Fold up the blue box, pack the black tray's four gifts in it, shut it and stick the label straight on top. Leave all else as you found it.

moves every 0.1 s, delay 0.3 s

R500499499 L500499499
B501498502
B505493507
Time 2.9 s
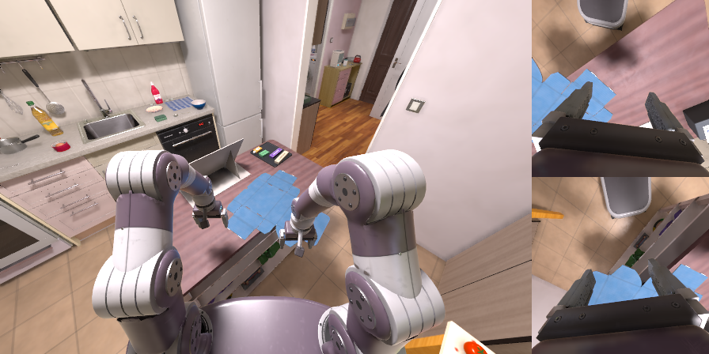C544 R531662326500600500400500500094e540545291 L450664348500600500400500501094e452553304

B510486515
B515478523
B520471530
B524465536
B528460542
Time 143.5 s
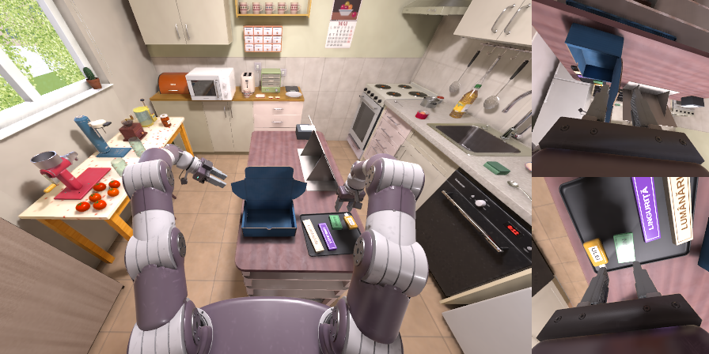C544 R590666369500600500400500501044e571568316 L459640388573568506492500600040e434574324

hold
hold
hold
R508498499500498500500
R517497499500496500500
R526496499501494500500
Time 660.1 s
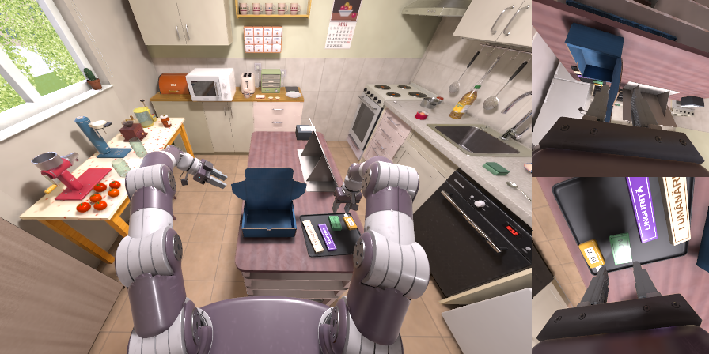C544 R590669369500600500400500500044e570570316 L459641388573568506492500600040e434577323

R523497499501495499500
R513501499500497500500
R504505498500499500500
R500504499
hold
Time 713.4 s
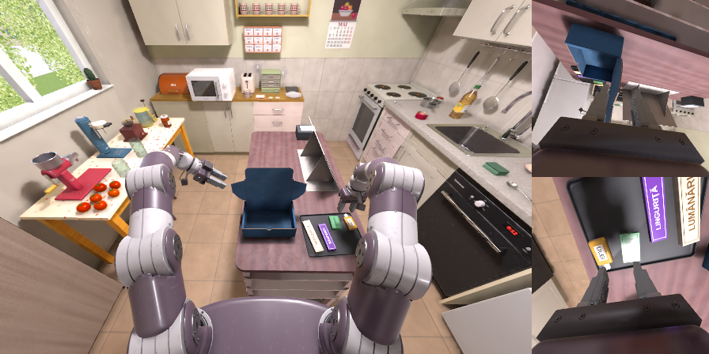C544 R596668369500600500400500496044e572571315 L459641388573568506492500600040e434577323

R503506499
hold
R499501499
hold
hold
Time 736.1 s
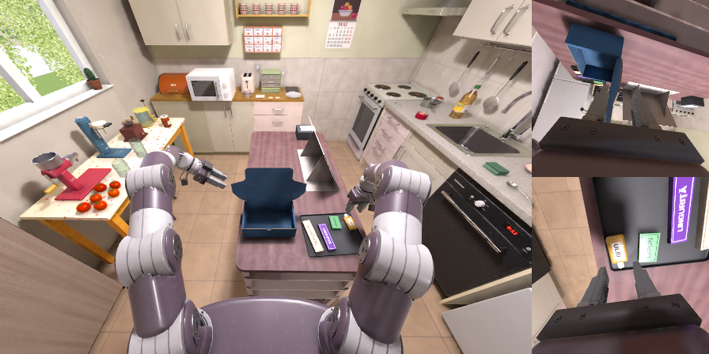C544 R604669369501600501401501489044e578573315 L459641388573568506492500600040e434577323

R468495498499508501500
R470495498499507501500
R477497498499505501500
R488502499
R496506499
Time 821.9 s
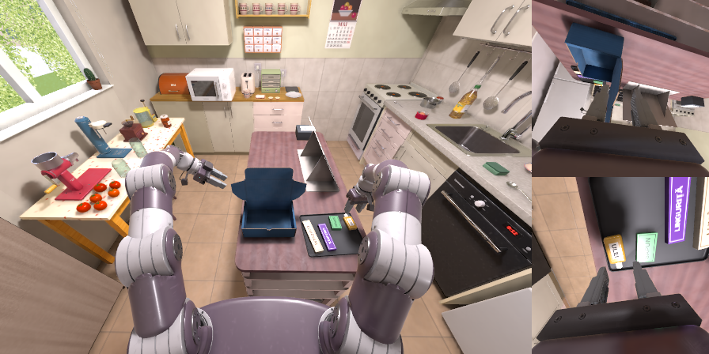C544 R602669369500600501400500491044e577573315 L459641388573568506492500600040e434577323

R477497498499505501500
R487502499500503501500
R496505499
R500504499
hold
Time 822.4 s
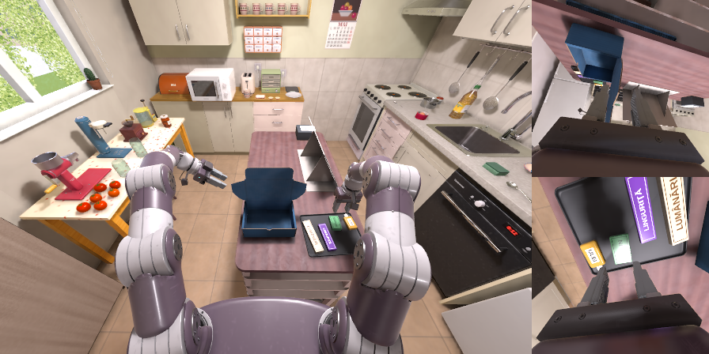C544 R588667369500600500400500502044e570569315 L459641388573568506492500600040e435577323

hold
hold
R508498499500498500500
R518497499500496500500
R527496499500494500500
R531496499500492500500
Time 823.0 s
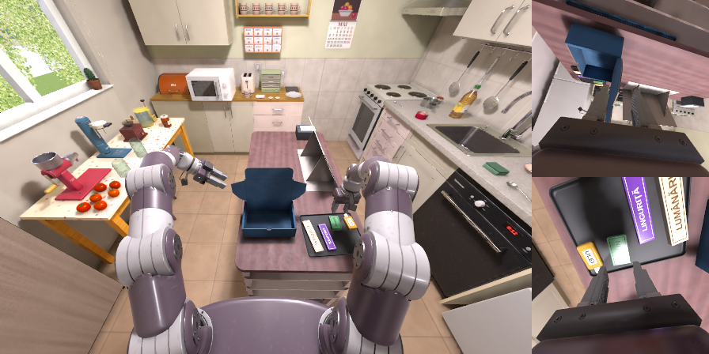C544 R588669369500600500400500503044e569570315 L459641388573568506492500600040e434577323

R529496499500493500500
R523497499500495499500
R512501499500497499500
R503504500
R499504499
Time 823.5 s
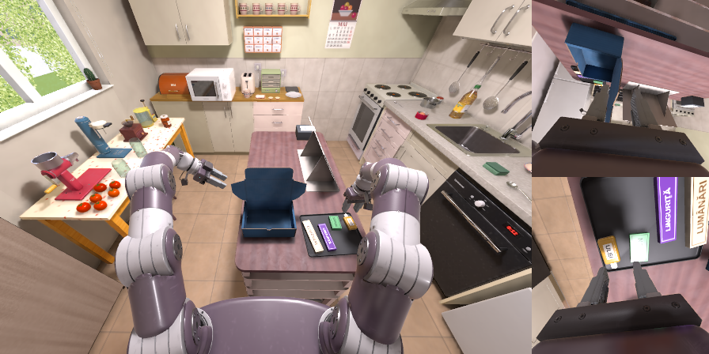C544 R601667369499600500400499492044e576572315 L459641388573568506492500600040e434577323

hold
hold
R500499499
R499499499
R492498499500502500500
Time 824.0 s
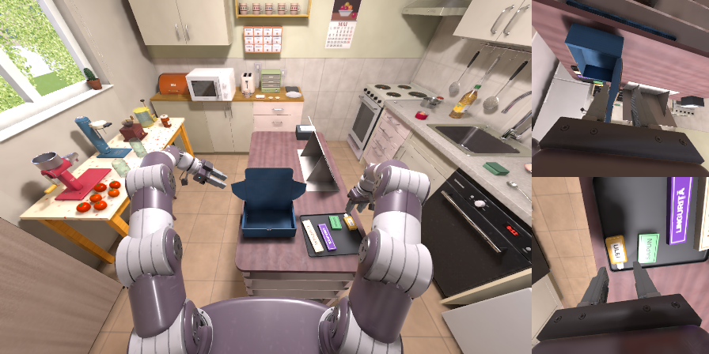C544 R604669369500600500401500489044e578574316 L459641388573568506492500600040e434577323

R483497499500504500500
R474496499500506500500
R469495499500508500500
R471495499500507500500
R477497499500505500500
R487502499500503501500
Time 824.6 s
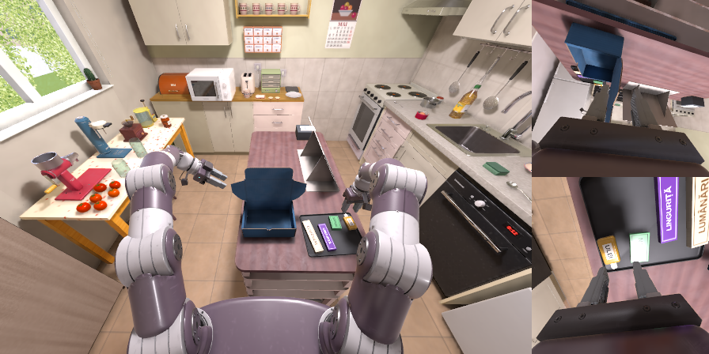C544 R598668369500600500400500494044e574572316 L459641388573568506492500600040e434577323

R496506499
R500504499
hold
hold
R500499499
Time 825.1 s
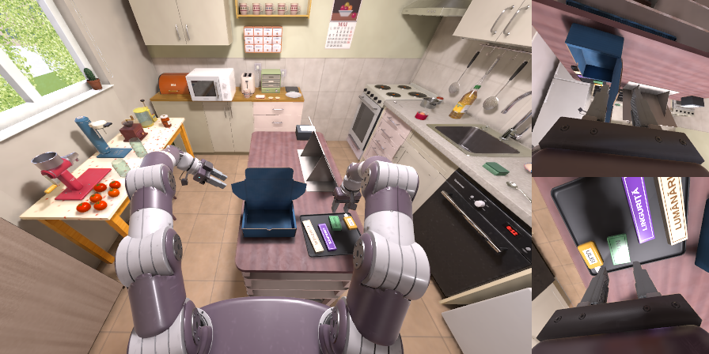C544 R588668369500600500400500503044e569570316 L459641388573568506492500600040e434577323

R501499499
R508498499500498500500
R517497499500496500500
R526496499500494500500
R531496499500493500500
R529496498501493500500
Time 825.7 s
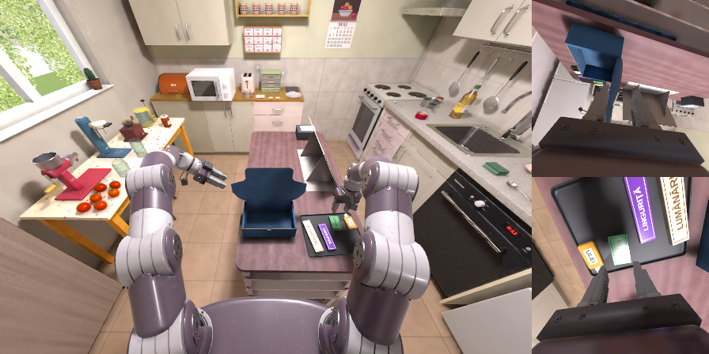C544 R589669369500600500400500502044e570570316 L459641388573568506492500600040e434577323

R523497498501494499500
R512501499500497499500
R504505500
R500504499
hold
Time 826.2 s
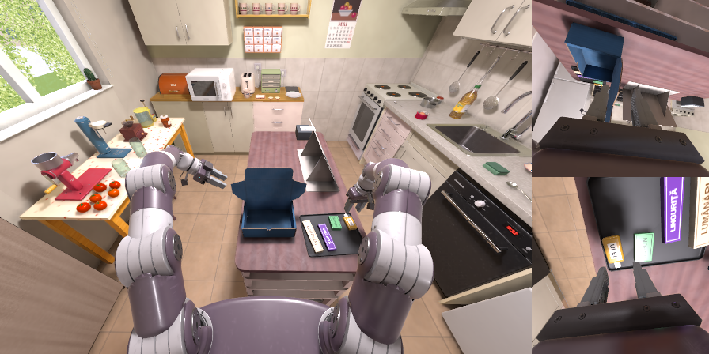C544 R603667368499600500401499490044e577573315 L459641388573568506492500600040e434577323

hold
hold
R491498499500502500500
R482498499500504500500
R473496499500506500500
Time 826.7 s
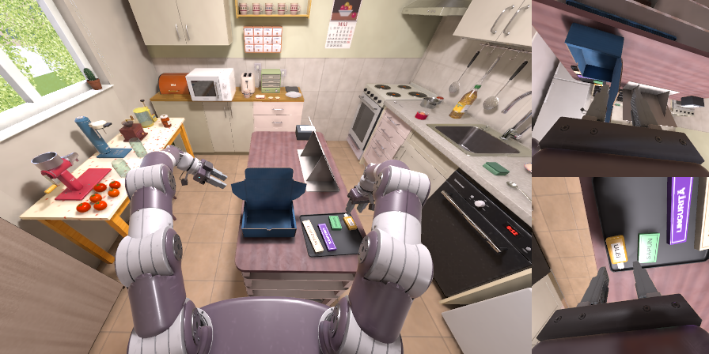C544 R604669369500600500401500489044e578574316 L459641388573568506492500600040e434577323

R468495499500508500500
R470495499500507500500
R477497499500505500500
R487501499500503501500
R496506499
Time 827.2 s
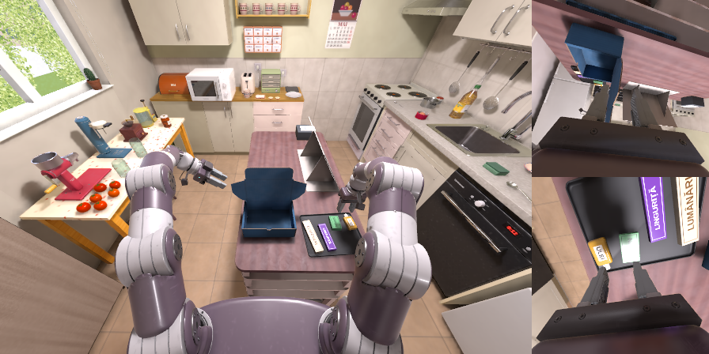C544 R592668369500600500400500499044e572571315 L459641388573568506492500600040e434577323

hold
R501501499
hold
hold
R508498499500498500500
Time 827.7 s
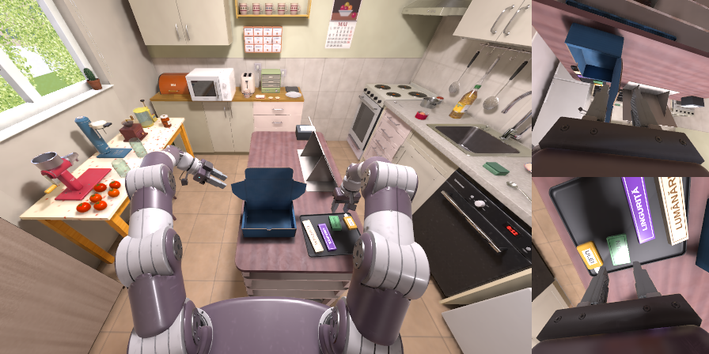C544 R588669369500600500400500503044e569570316 L459641388573568506492500600040e434577323

R517497499501496499500
R527496499501494499500
R531495499501492500500
R529496499501493500500
R523497499501495499500
R513501498500497499500
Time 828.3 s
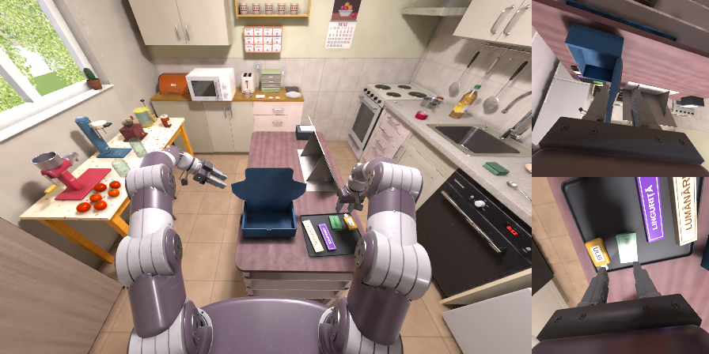C544 R594668369500600500400500498044e573571315 L459641388573568506492500600040e434577323

R503505498
R500504499
hold
hold
R499499499
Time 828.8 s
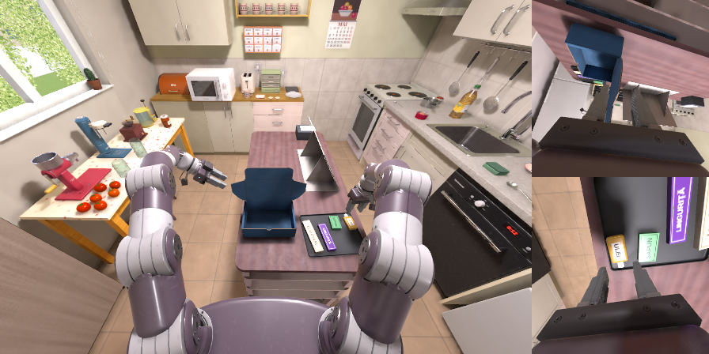C544 R604668369500600501401500489044e577573315 L459641388573568506492500600040e434577323

R498499499
R491498499500502500500
R483497499500504500500
R474496499500506500500
R468495499499507501500
R470495499499507501500
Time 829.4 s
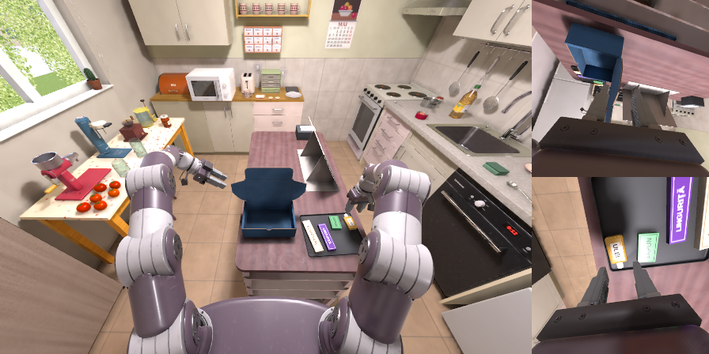C544 R603669369501600501400501490044e577573315 L459641388573568506492500600040e434577323

R477497499499506501500
R488502499
R496506498
R500505499
hold
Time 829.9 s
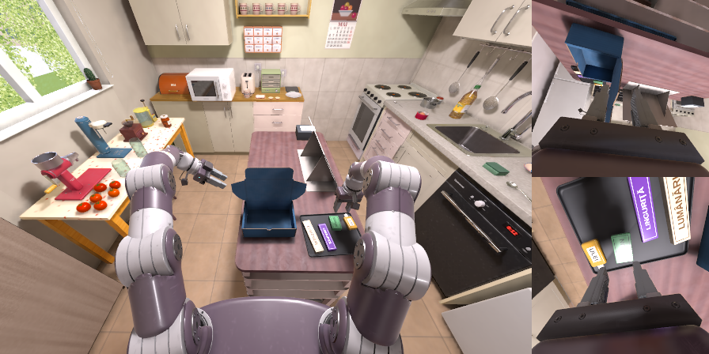C544 R589667369500600500400500502044e570569315 L459641388573568506492500600040e435577323

hold
hold
R508498498501498500500
R517497499501496499500
R526495499501494499500
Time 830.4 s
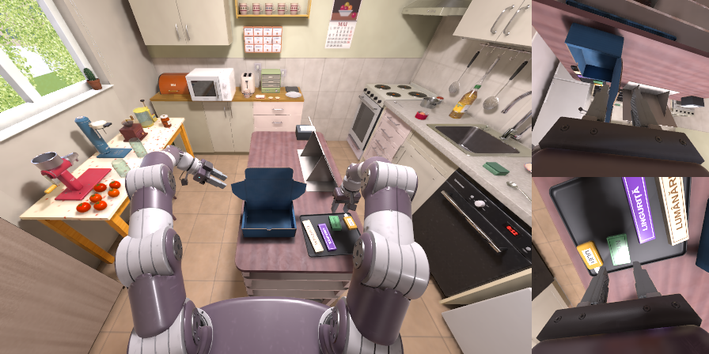C544 R588669369500600499400500503044e569570316 L459641388573568506492500600040e434577323

R531495499501492500500
R529495499501493500500
R523497499501495499500
R512501499500497499500
R503506498
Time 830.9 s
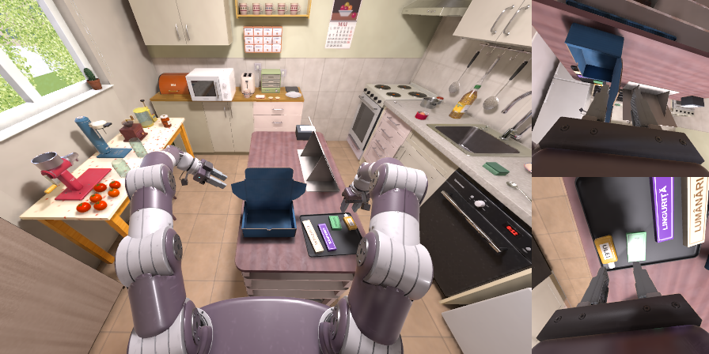C544 R599667369500600501400500493044e574571315 L459641388573568506492500600040e434577323

hold
hold
R500499499
hold
R498499499
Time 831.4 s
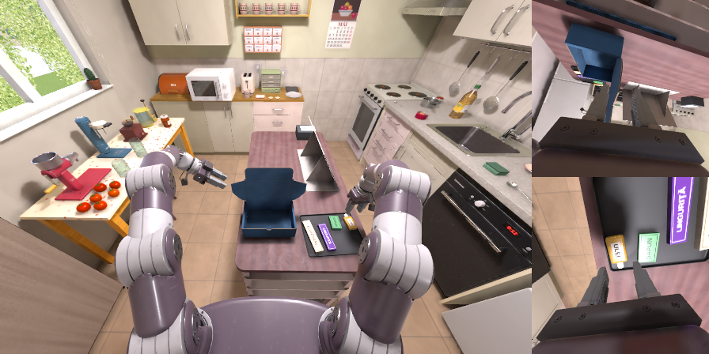C544 R604669369500600501401501489044e578573315 L459641388573568506492500600040e434577323

R491498499500502500500
R483497499500504500500
R474496499500506500500
R469496499499508501500
R471495499499507501500
R477497499499505501500
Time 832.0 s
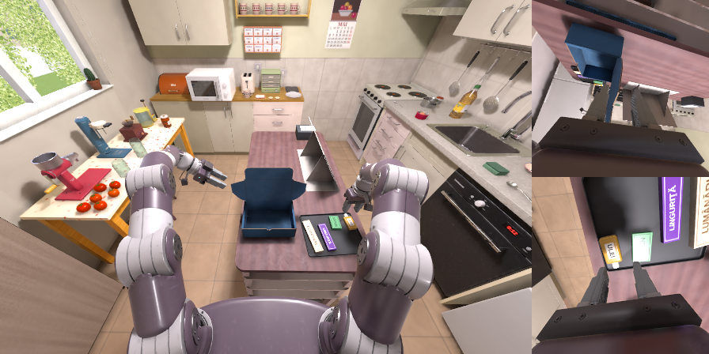C544 R599668369501600501400501493044e575572315 L459641388573568506492500600040e434577323

R487502499
R496506499500501500500
hold
R501501499
hold
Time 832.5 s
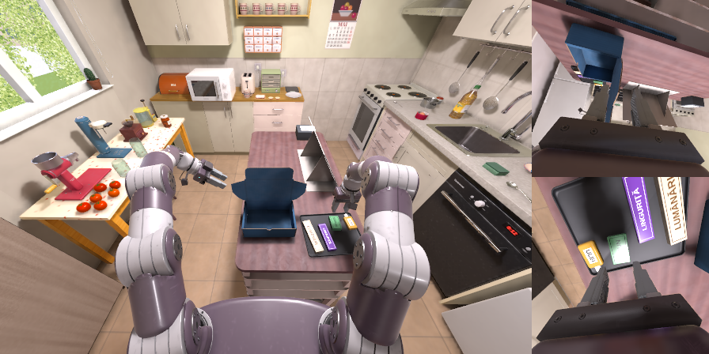C544 R588668369500600500400500502044e569569316 L459641388573568506492500600040e435577323

hold
R508498499500498500500
R517497498500496500500
R526496498500494500500
R531495498500492500500
R529495498500493500500
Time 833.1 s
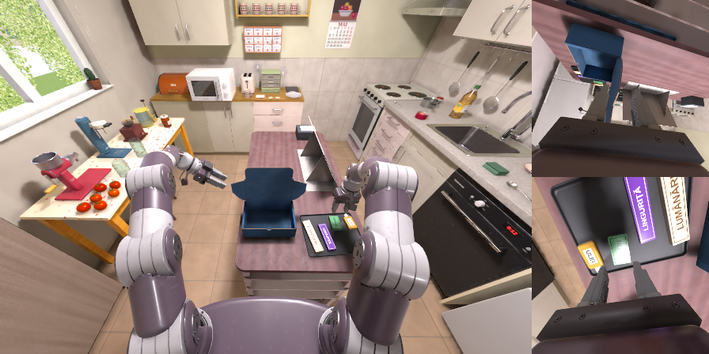C544 R589669369500600500400500501044e570570316 L459641388573568506492500600040e435577323

R523496499500495500500
R513502499500497500500
R504505499
R500504499
R499501499
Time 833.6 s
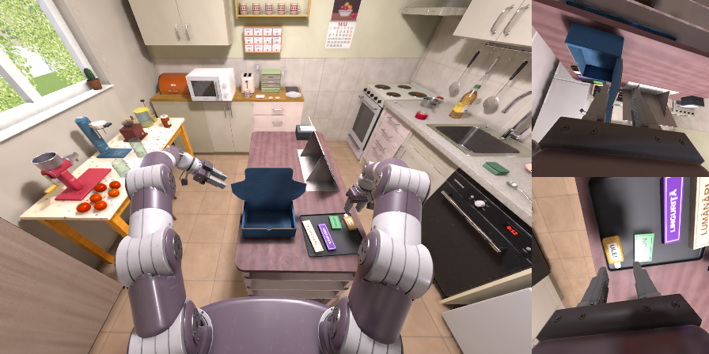C544 R603667368499600499401499490044e577573315 L459641388573568506492500600040e434577323

hold
hold
R492498499501502500500
R482497499500504500500
R473496499500506500500
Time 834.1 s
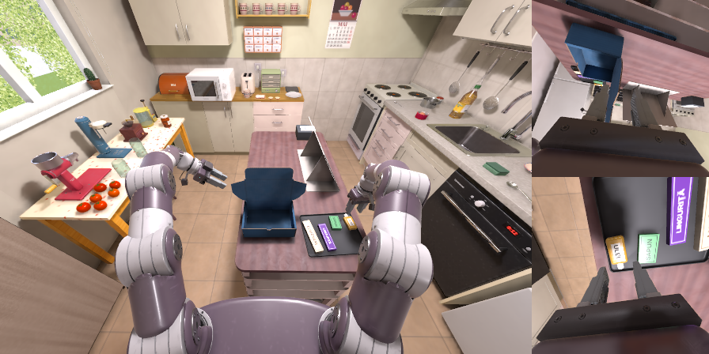C544 R604669368500600499401500489044e578574316 L459641388573568506492500600040e434577323

R468495499500508500500
R470495499500507500500
R477497499500506500500
R487501499
R496505499
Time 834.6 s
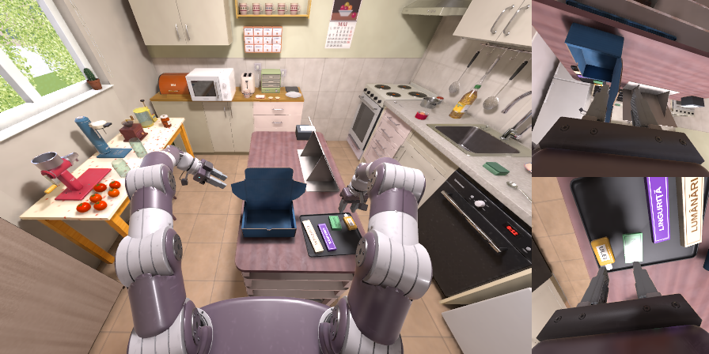C544 R594668369500600500400500497044e572571315 L459641388573568506492500600040e434577323

R500505499
hold
R500499499
hold
hold
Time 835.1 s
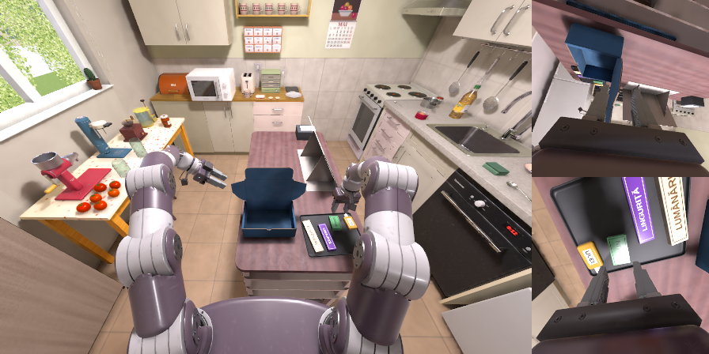C544 R588669369500600500400500503044e569570316 L459641388573568506492500600040e434577323

hold
R509498499500498500500
R518497499500496500500
R527496499501494500500
R531496499501493499500
R529496499501493499500
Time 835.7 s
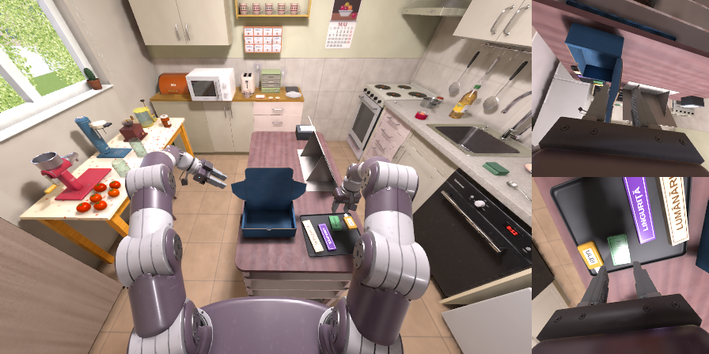C544 R589669369500600500400500502044e570570316 L459641388573568506492500600040e434577323

R523497499501494499500
R512501499
R503505499
R500504499
hold
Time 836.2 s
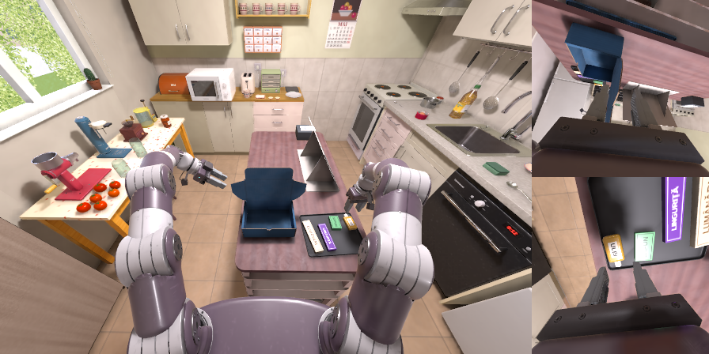C544 R603667369500600501401501490044e577572315 L459641388573568506492500600040e434577323

hold
hold
R492498499500502500500
R482497499500504500500
R473496499500506501500
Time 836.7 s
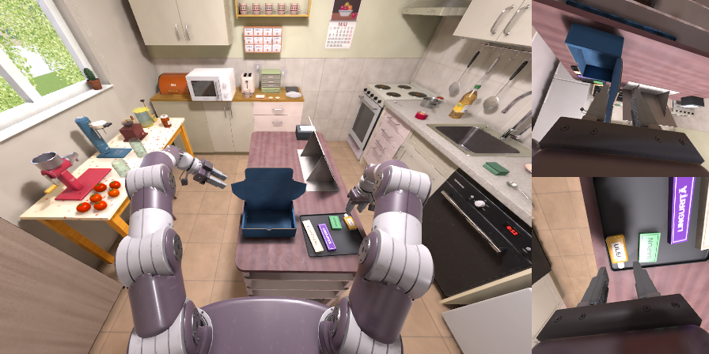C544 R604669369501600501401501489044e578573315 L459641388573568506492500600040e434577323

R468495498499508501500
R470495499499507501500
R477497499499505501500
R488502499
R496506499500501500500
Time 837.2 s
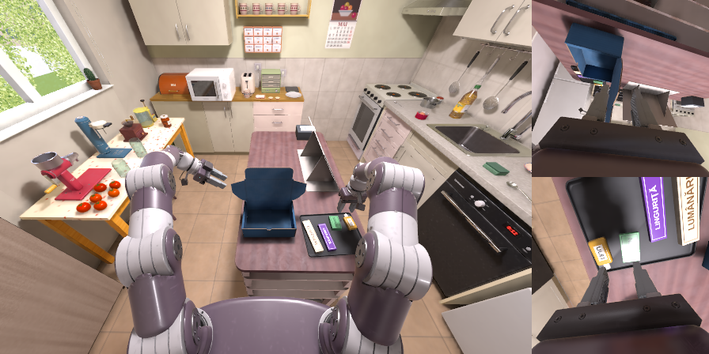C544 R592667369500600500400500499044e572570315 L459641388573568506492500600040e434577323

hold
hold
hold
R508498498500498500500
R517497498500496500500
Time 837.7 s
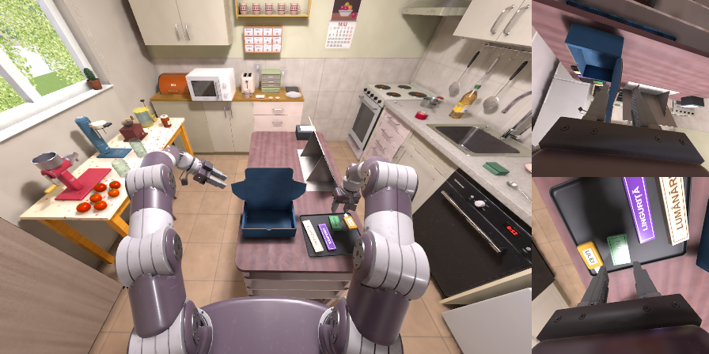C544 R588669369500600500400500503044e569570316 L459641388573568506492500600040e434577323

R526496499500494500500
R531496499500492500500
R529496498500493500500
R523497498500495500500
R512501498500497500500
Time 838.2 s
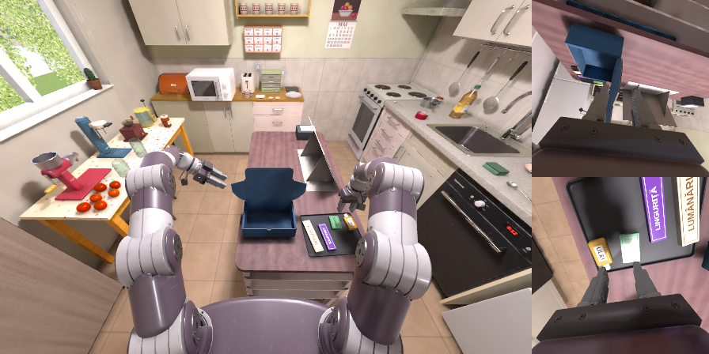C544 R596668369500600500400500496044e573571315 L459641388573568506492500600040e434577323

R503505499
hold
hold
R500499499
hold
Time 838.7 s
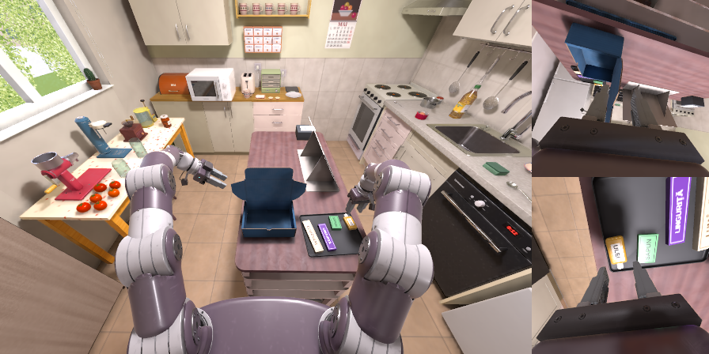C544 R604669368499600499401499489044e578574316 L459641388573568506492500600040e434577323

R499499499
R492498499500502500500
R483497500500504500500
R474496500500506500500
R469495500500508500500
R470496499500507500500
R477497499500505500500
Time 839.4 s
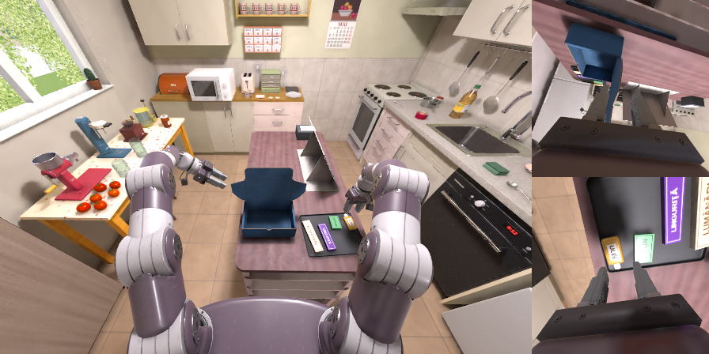C544 R600669369500600499400499492044e576573316 L459641388573568506492500600040e434577323

R488501499500503500500
R496506499
hold
R500501499
hold
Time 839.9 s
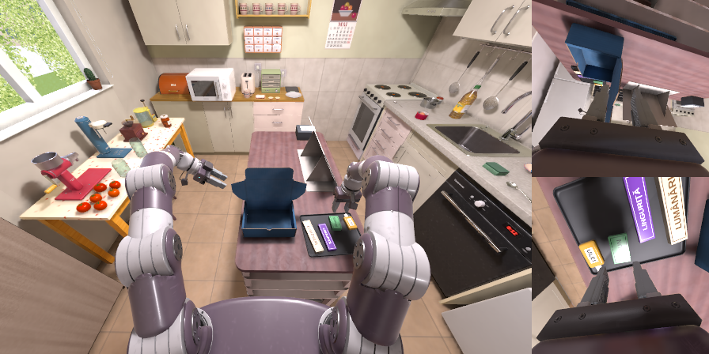C544 R588667369500600500400500503044e569569316 L459641388573568506492500600040e435577323

hold
R508498499501498500500
R518497499501496500500
R527496499501494500500
R531495499501492499500
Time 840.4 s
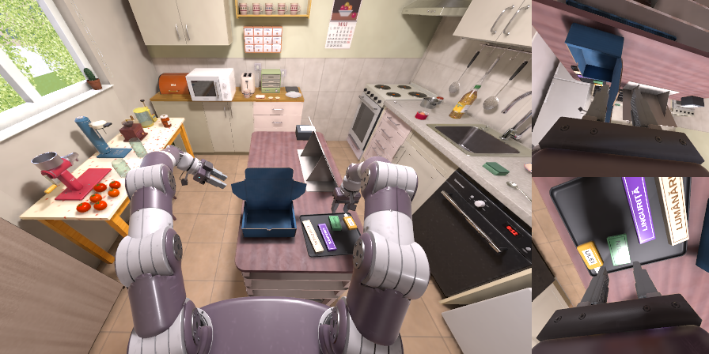C544 R588669369500600500400500503044e569570316 L459641388573568506492500600040e434577323

R529495499501493499500
R523497499501495499500
R512501499500497500500
R503505499
R500504499
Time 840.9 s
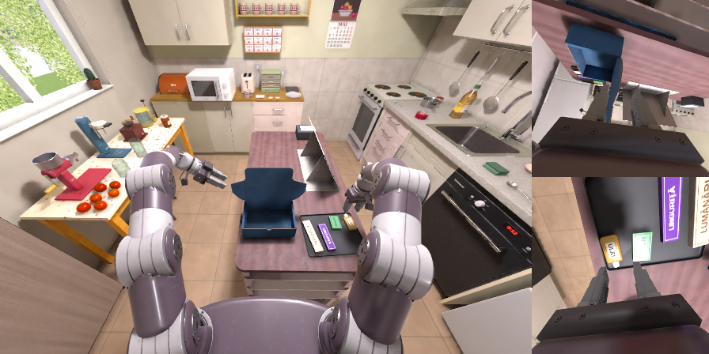C544 R602667369500600501400501491044e576572315 L459641388573568506492500600040e434577323

hold
hold
hold
R492498499500502500500
R482497499500504500500
R473496498500506500500
